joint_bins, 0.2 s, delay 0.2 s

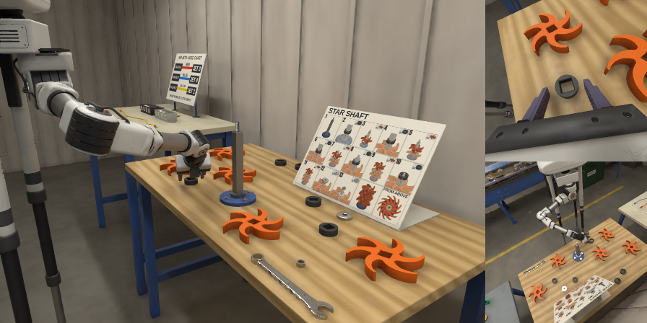R joints 73 82 -111 118 -66 45 -63, 630 69 33, 1 72 -69, 100 0 1, 66. Torso joints 630. Base. Camera 471 -1142 446, 26 92 -29, 96 -28 0

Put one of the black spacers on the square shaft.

127 128 128 128 127 127 129 152 128 128 128 128
